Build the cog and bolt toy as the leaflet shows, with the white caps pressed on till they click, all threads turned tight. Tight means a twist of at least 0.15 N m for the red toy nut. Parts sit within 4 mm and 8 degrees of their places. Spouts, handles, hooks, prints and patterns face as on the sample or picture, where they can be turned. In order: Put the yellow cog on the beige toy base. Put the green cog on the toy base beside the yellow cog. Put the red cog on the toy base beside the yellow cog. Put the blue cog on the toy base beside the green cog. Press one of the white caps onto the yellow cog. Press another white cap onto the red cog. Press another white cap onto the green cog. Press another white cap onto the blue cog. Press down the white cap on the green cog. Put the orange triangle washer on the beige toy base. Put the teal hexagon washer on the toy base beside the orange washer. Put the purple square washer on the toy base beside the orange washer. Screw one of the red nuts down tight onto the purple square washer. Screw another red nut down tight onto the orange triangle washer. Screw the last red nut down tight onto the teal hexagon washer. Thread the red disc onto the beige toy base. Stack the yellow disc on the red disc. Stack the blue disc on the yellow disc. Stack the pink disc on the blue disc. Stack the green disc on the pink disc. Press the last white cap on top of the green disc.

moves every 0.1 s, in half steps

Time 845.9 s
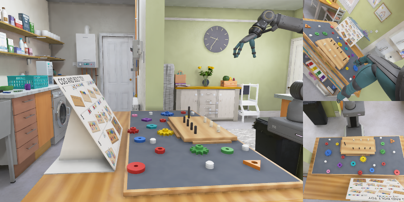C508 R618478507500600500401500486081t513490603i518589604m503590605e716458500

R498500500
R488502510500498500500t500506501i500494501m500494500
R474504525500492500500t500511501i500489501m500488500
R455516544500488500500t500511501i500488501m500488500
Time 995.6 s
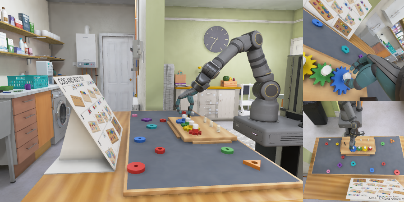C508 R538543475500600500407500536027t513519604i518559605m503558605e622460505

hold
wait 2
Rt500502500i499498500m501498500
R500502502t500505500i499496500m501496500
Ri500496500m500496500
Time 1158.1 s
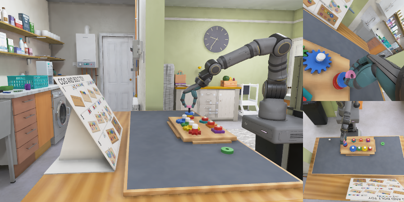C508 R547542497500600500410500543023t514521604i518555605m504557605e645467486

R498536502
R498528502
R498518502
hold
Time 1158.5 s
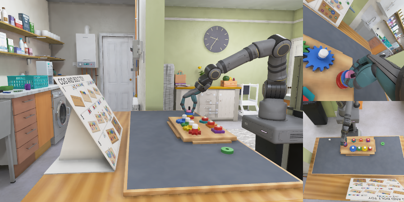C508 R547545497500600500410500543023t514520604i518555605m504557605e644468485

hold
hold
Rt500506499i500497499m500498499
Rt499500500i500499500m500499500
R498498502t500499500i500501500m500501500
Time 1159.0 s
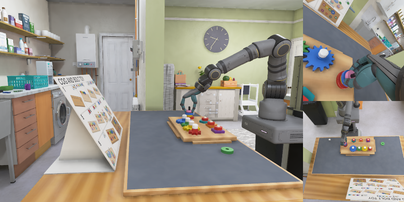C508 R547545497500600500410500543024t514519605i518555605m504557605e644468485

R500496502t500499500i500502500m500502500
R500478502t500499500i500503500m500503500
R500460500t500498500i500503500m500503500
R500454490500492500500t499491500i500510500m500508500
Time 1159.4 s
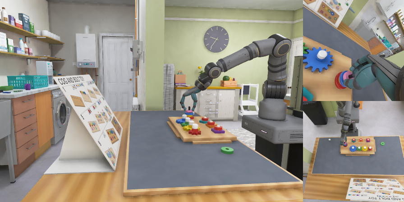C508 R547542497500600500410500543029t514518605i518558605m504560605e645467486

R504460470500484500500t499489500i500513500m500511500
R508472435500476500500t499492500
R513484401500470500500
R514494380500470500500
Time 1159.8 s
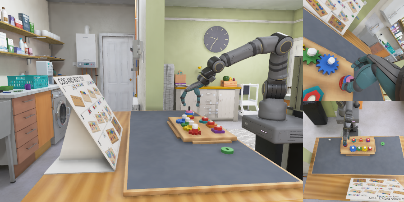C508 R548536487500600500405500531049t513508605i518570605m504570605e648465488

R515500374500472500500
R517502373500474500500
R517504373498476500500
R517506373498478500500
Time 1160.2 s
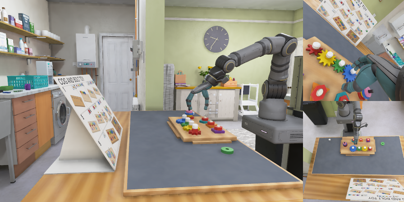C508 R551537463500600501401500515050t513508605i518571605m504571605e650467483

R515508374498478500500
R515508376500476500500
R515510376500476500500
R515512376498476500500
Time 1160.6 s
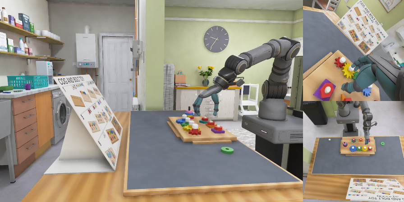C508 R554538440500600501400500500050t513508605i518571605m504571605e649473476

R515516376498476500500e486546458
R515520376498476498500
R516524378500474500500
R515530384498472500500
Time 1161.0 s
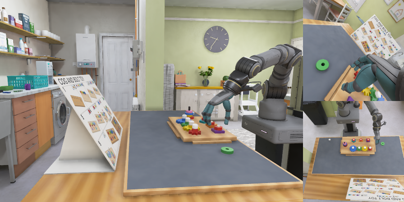C508 R557542417500600501401500485050t513508605i518571605m504571605e645482469

R512536397498472500500
R508534426498476500500
R503528460498482500500
R503518485498488500500
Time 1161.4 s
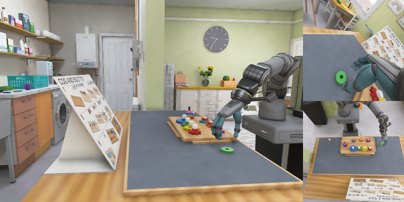C508 R559548402500600501405500470050t513508605i518571605m504571605e640491465

R501510496
hold
hold
hold
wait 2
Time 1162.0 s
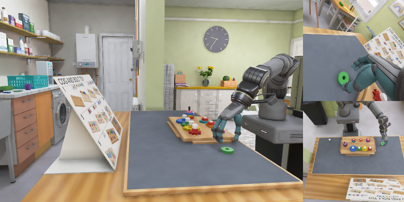C508 R559550401500600500405500468050t513508605i518571605m504571605e640491465

R498498502
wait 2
R498516502
R499532504
R499540504
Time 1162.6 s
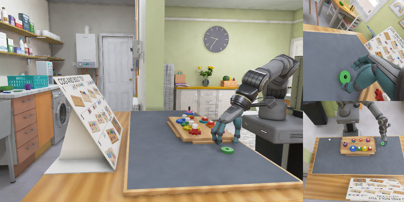C508 R559553401500600500405500468050t513508605i518571605m504571605e640492465

R500534502
R500524502
R500514502
hold
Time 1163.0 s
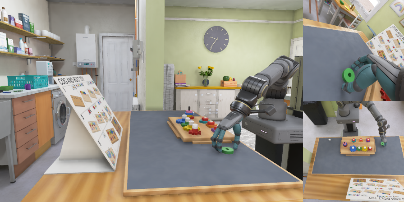C508 R559557401500600500405500468050t513508605i518571605m504571605e640493464

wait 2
R500500500t500503500i500497500m500497500
R502502498t500505500i500495500m500495500
Rt500505500i500495500
R502500500t500505500i500495500m500495500
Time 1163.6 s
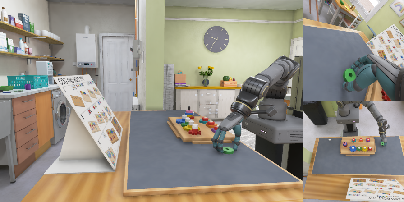C508 R559558401500600500405500468043t513511605i518567605m504567605e640494464

Rt500504500i500495500m500495500
Rt500504500i500495500m500495500
Rt500504500i500495500m500495500
Rt499504500i500495500m500495500
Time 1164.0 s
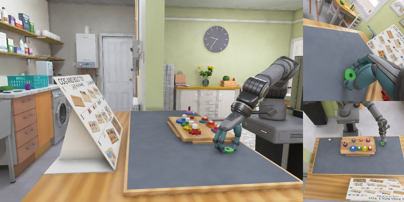C508 R559558401500600500405500468034t513515605i518561605m504561605e640494464

Rt500501500i500499500m499500500
R498496502t500506499i500498500m500500499
R499480506500498500500t501512498i500495499m500498499
R499460513t501514497i500493498m500496499
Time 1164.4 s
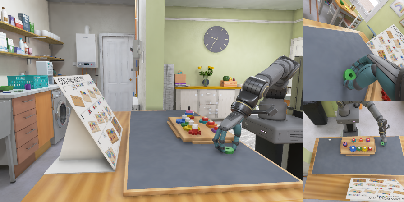C508 R559557401500600500406500467032t513516605i518561606m503561605e640493464

R496442538500496500500t501512497i499492498
R492436565500494500500t501513497i499490498m500494499
R488440593
R487450607500494498500
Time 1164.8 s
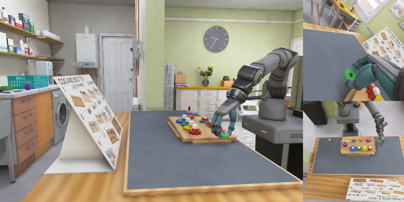C508 R558547411499600500407499464030t513517604i518560605m503560605e642482470

R486460614
R485466616502494500500
R487472616
R485476618502496500500
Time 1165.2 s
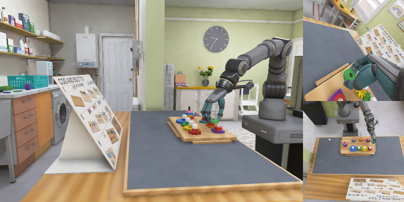C508 R556540431500600500408500461030t513517604i518560605m503560605e643470483

R486478620500496498500
R486480620500494498500e504466565
R486482620
R485484618500496500500
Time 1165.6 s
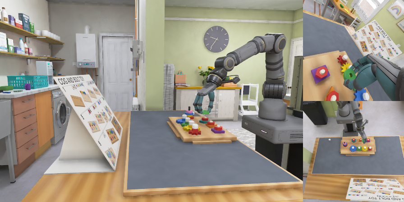C508 R553537453500600500409500459030t513517604i518560605m503560605e644463495

R483488618500496500500
R484490620500494500500
R486492620502494500500t500513498
R485494618502494500500
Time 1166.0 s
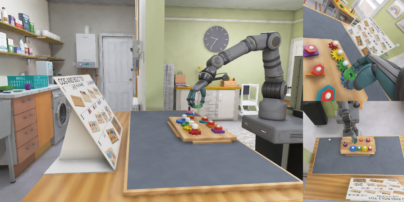C508 R550535474500600500410500456030t513517604i518560605m503560605e644460505

R486498614502494500500
R486500603500494500500
R489504580
R493506553500496500500
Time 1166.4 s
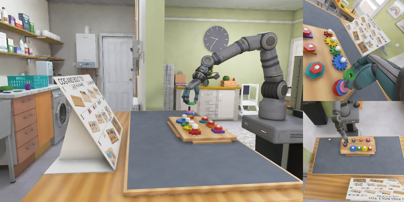C508 R548535493500600500412500453030t513517605i518559605m503560605e643460511

R496506530
R497504515
hold
hold
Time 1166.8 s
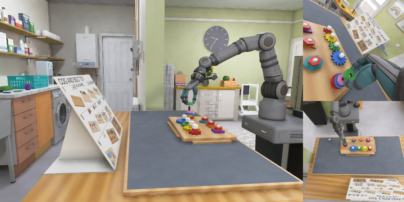C508 R548536497500600500412500452030t513517605i518559605m503560605e642460512

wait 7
R500500500
hold
hold
R498510502500498500500
R497518503
R497526503
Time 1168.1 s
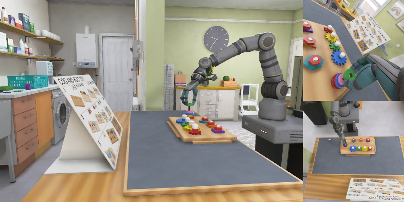C508 R548537497500600500413500451030t513517605i518559605m503560605e641460511

R498526502
R498526502
R500524500
R498518500
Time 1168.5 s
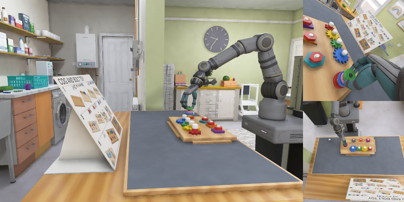C508 R547542497500600500413500451030t513517605i518559605m503559605e639461511

hold
hold
R500500500
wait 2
Rt500507499i500496499m501498499
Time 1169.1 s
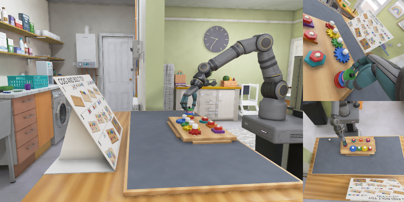C508 R547543497500600500413500451030t513517605i518559605m503559605e639461511

Rt501500500i500499500m500499500
Rt500499500i500501500m500501500
R500496502t500499500i500502500m500502500
R500480502t500499500i500503500m500503500
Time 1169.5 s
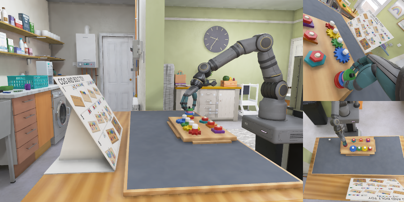C508 R547543497500600500413500451034t513514605i518561606m503561605e639461511

R499464506t500498500i500503500m500503500
R500464535t500493500i500508500m500508500
R499474568i500508500m500508500
R504488600t500496500
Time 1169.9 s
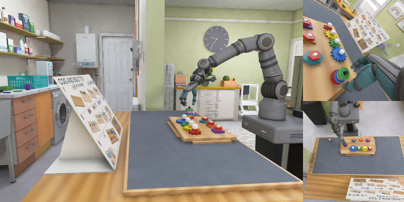C508 R548537502500600500413500451046t513510605i518568606m503568605e641460513

R510498610
R522508616
R532514614
R541518612
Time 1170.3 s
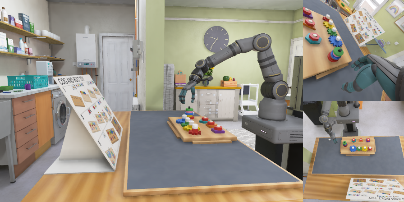C508 R551538522500600500413500451050t512508605i518570606m503570605e641460518

R548524606
R550532595
R549538581e495502513
R535538558
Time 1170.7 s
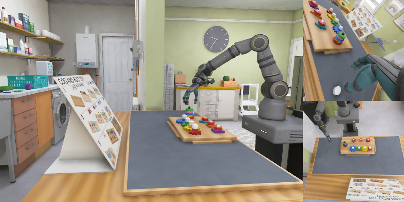C508 R560543540500600500413500451050t512508605i518570606m503570605e642460522

R520534533
R507524515
R503512505
R500504502
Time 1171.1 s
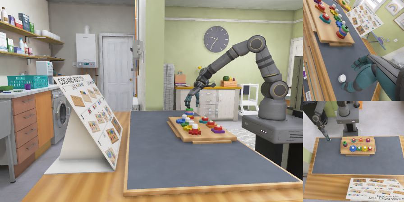C508 R563548545500600500413500451050t512508605i518570606m503570605e640461523

hold
hold
R502518500t500504500i500495500m501495500
R504534499
R502542500m500495500
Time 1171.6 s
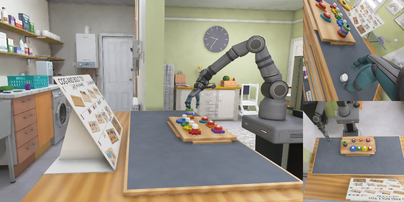C508 R563551545500600500413500451044t513511605i518567606m504567605e638461523

R500536500t500504500i500495500m500496500
R500526500t500504500m500497500
R500514500t500504500
Rt500504499i500497499m500498499
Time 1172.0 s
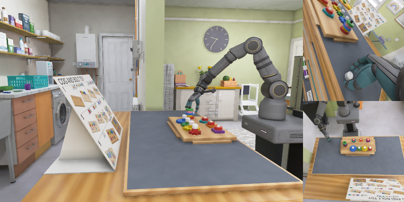C508 R563556544500600500413500451035t513515605i518562606m504563605e636463524

Rt500502500i500500499m500499500
Ri500501500
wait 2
R498500500t500504500i500498500m500497500
R496500499t500506500i500495500m500495500
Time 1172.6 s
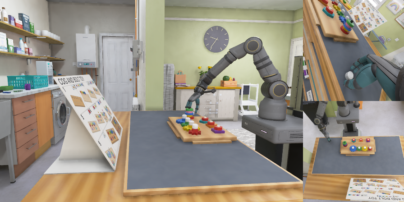C508 R563557544500600500413500451032t513517605i518562605m504561605e636463524

R496502499t500506500m500495500
Rt500506500i500495500m500495500
Rt500505500i500495500m500495500
Rt500505500i500495500m500495500
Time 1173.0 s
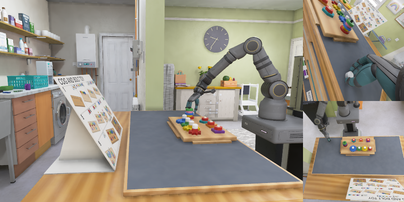C508 R563557544500600500413500451019t513524605i518556605m504555605e635463524

Rt500506500i500495500m500495500
Rt500501499m500500499
Rt500506498i500498499m500499499
R500496500t500511496i500495498m500497498
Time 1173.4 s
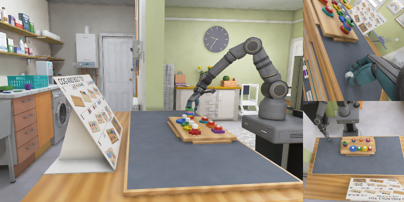C508 R563557544500600500413500451016t513525605i518554606m504554605e635463524

R498478500t501512496m500496499
R495456497t501509498
R485430481
R475414461
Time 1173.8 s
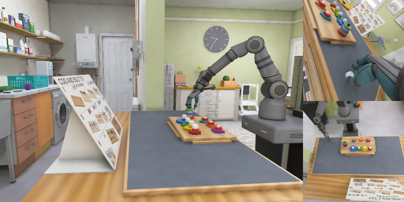C508 R562550543500600500413500451015t513527605i518554605m503554605e639461523

R461416437
R452428421
R448444405
R450456396
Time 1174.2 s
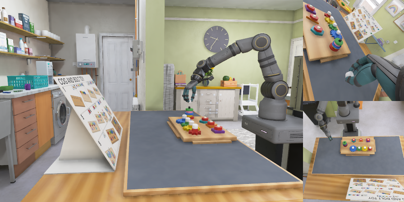C508 R554536530500600500413500451015t513527605i518554605m503554605e642459519

R459468388
R466478385
R478492384
R486502392
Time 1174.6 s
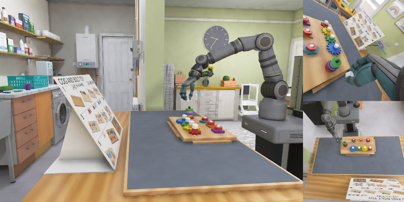C508 R547532509500600501413501451015t513527605i518554605m503554605e642459515

R494510419
R496514448
R500512473
hold
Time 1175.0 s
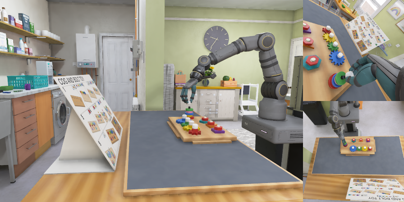C508 R547534497500600500413500451015t513527605i518554605m503554605e641460512

R500502498
hold
hold
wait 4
R505508503500502500500
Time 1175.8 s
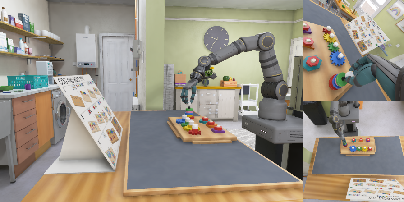C508 R547535497500600500413500451015t513527605i518554605m503554605e641460512

R507516505
R507522503
R502520502
R500514502
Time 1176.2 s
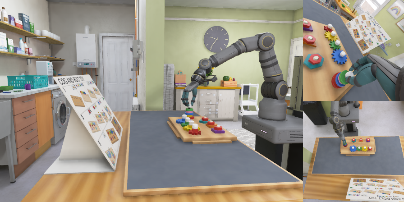C508 R548538497500600500412500452015t513526605i518554605m503554605e641460512

hold
hold
hold
Rt500504499i499498499m500498499
R498498500t499500500i500499500m500499500
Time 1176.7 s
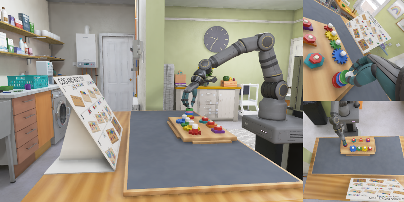C508 R548539497500600500412500452015t513526605i518554605m503554605e641460512

Rt500499500i500501500m500501500
Rt500499500i500502500m500502500
Rt500498500i500503500m500503500
R500496500t500498500i500503500m500503500
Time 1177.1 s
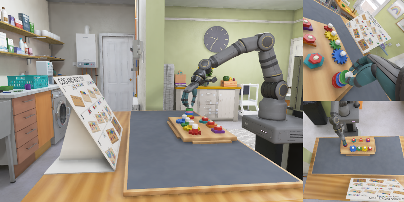C508 R548538497500600500412500452019t513524605i518556605m503555605e641460512

R500486500t500495500i500504500m500504500
R500476500i500502500
R498480500t500497499
hold
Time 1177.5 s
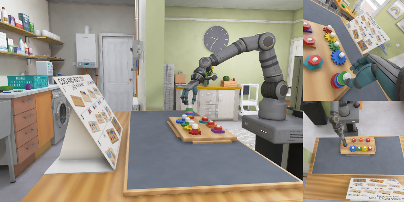C508 R548535497500600500412500452027t513520605i518559605m503559605e642460512

R498496502
hold
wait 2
R500502500t500503500i500498500m500497500
Rt500505500i500496500m500494500
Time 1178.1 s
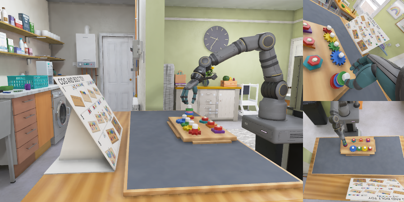C508 R548535497500600500412500452026t513520604i518558605m503559605e642460512

Ri500495500
Rt500504500i500495500m500494500
Rt500503500i500495500m500494500
Rt500503500i500495500m500494500
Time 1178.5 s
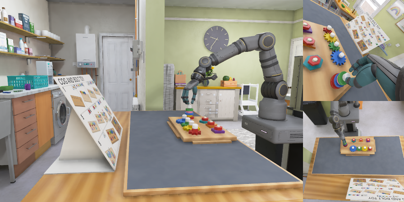C508 R548535497500600500412500452015t513525604i518553605m503551606e642460512

Rt500503500i500495500m500494499
Rt500504500i500495500m500494499
Ri500495500m500495500
Rt499504500i500495500m500496500
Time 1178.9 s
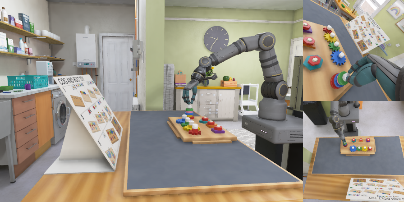C508 R548535497500600500412500452004t513529604i518547606m503544605e642460512

R498506502t499504500i500495500
R498510502t500504500
R500516502t500504500
R500518500t500504500
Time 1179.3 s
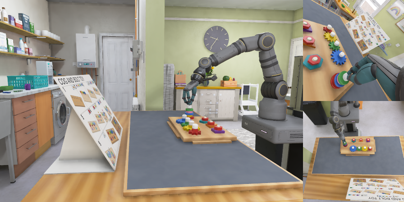C508 R548536497500600500412500452000t513533604i518542606m503542605e642460512

R500520500t500503500i499499499
R500524502t501506498i499493498m500499500
R500524502
Rt501507497m500499500
